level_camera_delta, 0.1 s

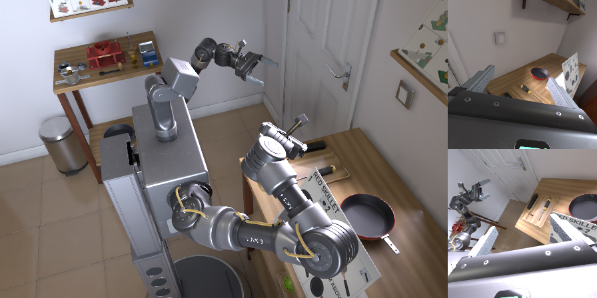R 124 810 828, 24 59 77, 81 32 -50, 110. L 110 921 1303, 84 15 -52, -54 11 -83, 110. Base. Camera 2162, -5 71 70, 100 7 0

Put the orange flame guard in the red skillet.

R500500500 L500500500 B500500574
